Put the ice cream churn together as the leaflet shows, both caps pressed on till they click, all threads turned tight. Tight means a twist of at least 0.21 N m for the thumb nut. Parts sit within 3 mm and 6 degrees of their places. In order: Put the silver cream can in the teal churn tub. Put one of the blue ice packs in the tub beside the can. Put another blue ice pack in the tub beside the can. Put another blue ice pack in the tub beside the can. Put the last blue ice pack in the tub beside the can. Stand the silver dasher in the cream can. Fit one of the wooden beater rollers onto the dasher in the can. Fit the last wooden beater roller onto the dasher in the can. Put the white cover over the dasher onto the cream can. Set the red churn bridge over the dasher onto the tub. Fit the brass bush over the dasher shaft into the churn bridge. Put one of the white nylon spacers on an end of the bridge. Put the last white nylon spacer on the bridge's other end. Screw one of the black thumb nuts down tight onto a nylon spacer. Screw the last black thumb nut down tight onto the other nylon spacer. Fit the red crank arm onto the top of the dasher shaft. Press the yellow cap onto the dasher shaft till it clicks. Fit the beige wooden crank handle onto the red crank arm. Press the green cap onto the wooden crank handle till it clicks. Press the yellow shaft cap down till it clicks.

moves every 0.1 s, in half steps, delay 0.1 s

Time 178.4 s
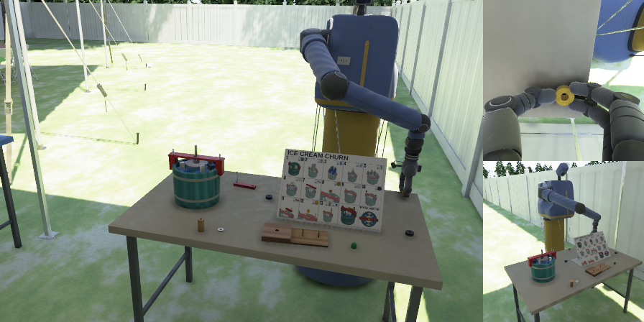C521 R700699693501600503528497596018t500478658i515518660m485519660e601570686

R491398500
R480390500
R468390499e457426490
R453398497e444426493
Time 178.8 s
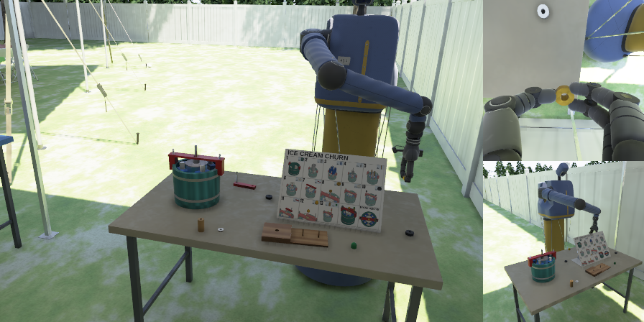C521 R698678692501600503528497596018t500478658i515518660m485519660e596558683

R441404496
R425416496
R415428493
R407440492e412412512
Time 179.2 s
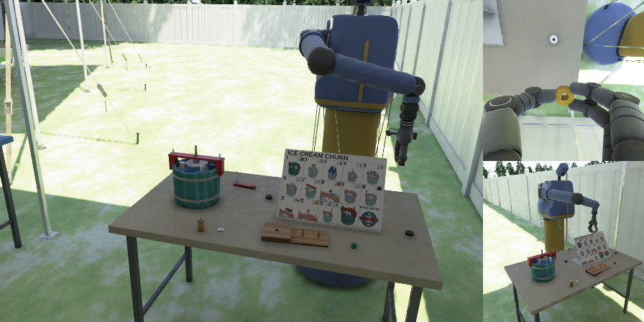C521 R686659692501600503528497596018t500478658i515518660m485519660e583543682

R405450493e414406517
R401458491e415396524
R396468494e410418530
R391472489e397444536
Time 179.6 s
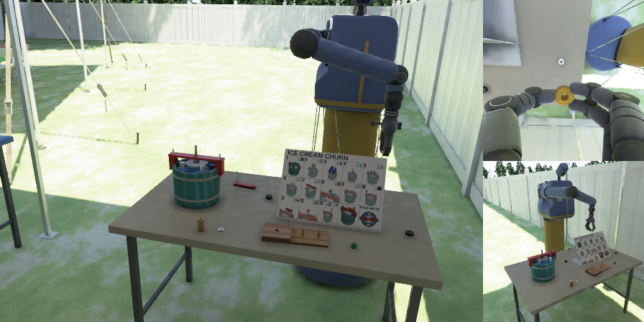C521 R666648690501600503528497596018t500478658i515518660m485519660e565525686

R390480491e395472539
R388480490e393478545
R392480492e393480549
R394480493e401480552
